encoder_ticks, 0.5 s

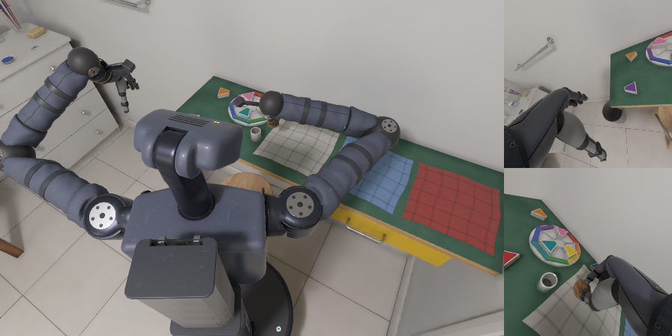R joints 98 52 -80 130 60 -98 85, 489 -189 946, 11 -2 -99, 97 -22 11, 2, tips 17 35 124, 17 60 125, 7 45 63, -10 43 56, -22 42 51. L joints 113 63 -76 110 84 -93 46, 500 286 1063, 0 0 -100, -100 0 0, 96, tips 15 12 123, 21 -106 124, 4 -106 125, -13 -107 122, -28 -104 102. Torso joints 539. Base. Camera -246 -140 1643, 60 3 -80, -1 -100 -5
3165,2639,1137,3522,2735,933,3014,2,17,35,124,17,60,125,7,45,63,-10,43,56,-22,42,51,3329,2765,1184,3300,3007,986,2572,96,15,12,123,21,-106,124,4,-106,125,-13,-107,122,-28,-104,102,539,0,0,2048

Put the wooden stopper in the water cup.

3137,2500,1092,3464,2674,939,3074,0,20,52,117,19,42,118,7,45,63,-10,43,56,-22,42,50,3330,2764,1184,3299,3008,985,2572,96,15,12,123,21,-106,124,4,-106,125,-13,-107,122,-28,-104,102,538,0,0,2048
